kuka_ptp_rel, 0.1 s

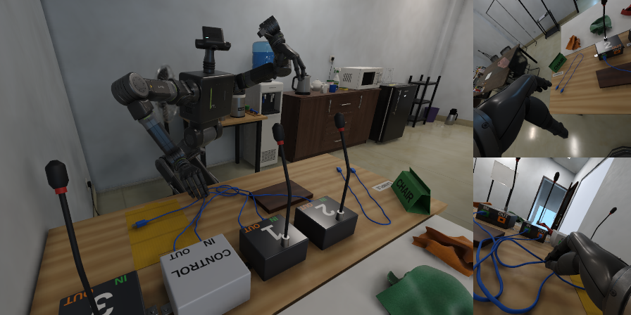R joints -39 110 -17 118 142 72 -13, 435 -498 806, 68 -10 -73, 62 -45 64, 0, tips 15 41 125, 22 49 125, 4 51 126, -12 47 121, -28 49 110. L joints 116 7 -62 81 67 -111 65, 504 -24 1174, 0 0 -100, -100 0 0, 96, tips 15 12 123, 21 -106 124, 4 -106 125, -13 -107 122, -28 -104 102. Torso joints 216. Base. Camera 950 -1025 1269, -53 74 -40, 81 58 0

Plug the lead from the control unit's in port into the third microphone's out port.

R: PTP_REL {A1 -1.78, A2 -1.03, A3 1.95, A4 -0.65, A5 -0.46, A6 -0.28, A7 -0.61}
